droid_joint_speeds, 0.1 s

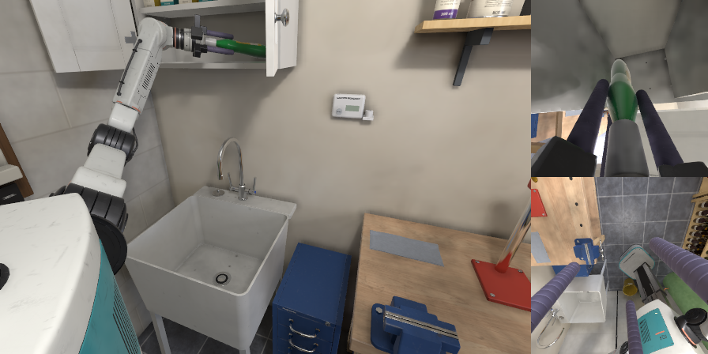R joints 153 24 38 70 7 -123 65, 615 -239 888, 0 0 -100, 0 -100 0, 116. L joints 145 92 94 69 -51 -85 -93, 504 778 1020, 98 -9 -16, 16 -1 99, 48. Torso joints 841. Camera 225 -210 1004, 34 83 -44, 92 -39 -2

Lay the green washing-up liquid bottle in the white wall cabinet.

[-0.01, 0.00, 0.00, -0.01, 0.00, 0.00, 0.00, 0.00, -0.05, 0.00, -0.07, -0.05, 0.02, 0.05, -0.07, 0.66, 0.001]
